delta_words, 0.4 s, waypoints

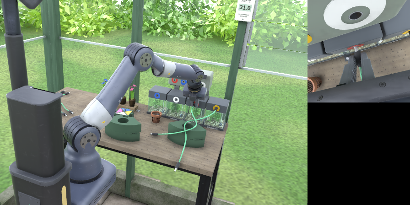R 258 612 1384, 17 89 43, 93 0 -37, 12. Base. Camera 746, 3 41 91, 100 -7 0

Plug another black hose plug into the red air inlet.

R right 5 up 1 away 11 tipaway 1 close 12 B501500501
